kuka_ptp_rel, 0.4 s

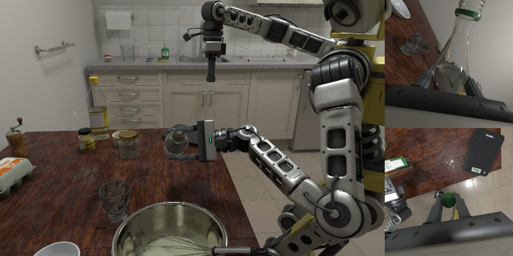R joints 109 -12 -86 55 -74 100 -144, 440 116 1081, 0 0 -100, 55 -84 0, 30. L joints -23 35 -2 136 -43 -62 -55, 404 385 942, 84 53 -10, 38 -44 81, 64. Torso joints 384. Camera -11 911 1261, 51 -77 -38, -83 -56 1

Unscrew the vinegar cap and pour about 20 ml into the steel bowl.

R: GRIP(0.0)
L: PTP_REL {A1 -3.02, A2 -6.55, A3 8.43, A4 -6.09, A5 -5.31, A6 5.68, A7 16.21}
L: GRIP(54.3)
